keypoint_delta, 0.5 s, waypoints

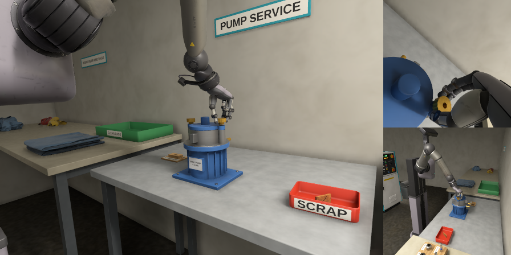R 89 89 716, -1 100 0, 83 0 55, 22, tips 13 20 104, 20 52 105, 5 56 105, -8 36 47. Base. Camera 292, -1 15 99, 100 5 0

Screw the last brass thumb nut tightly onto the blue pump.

R502500499515501539488500460t503524492i499489496m500489496r500500500 B500500500
